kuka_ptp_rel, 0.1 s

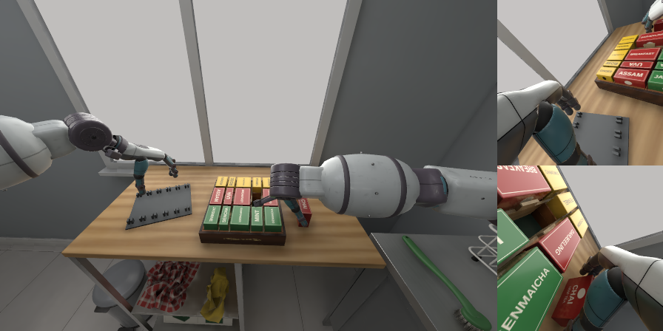R joints 112 42 -96 122 41 -103 70, 670 -174 961, -3 -49 -87, 100 -4 -1, 108, tips 22 -6 153, 30 123 155, 6 123 154. L joints 128 74 -100 111 88 -53 8, 699 352 1050, 0 1 -100, -86 50 1, 104, tips 21 5 153, 30 -120 154, 6 -120 154. Torso joints 447. Base. Head 2 32. Camera 222 4 1424, 85 3 -53, 3 -100 0

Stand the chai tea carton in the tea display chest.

R: PTP_REL {A1 -0.73, A2 2.15, A3 1.74, A4 0.86, A5 0.64, A6 3.07, A7 0.67}
R: GRIP(109.9)
L: PTP_REL {A1 -0.02, A2 0.02, A3 0.00, A4 -0.04, A5 0.05, A6 0.03, A7 -0.07}
L: GRIP(104.1)
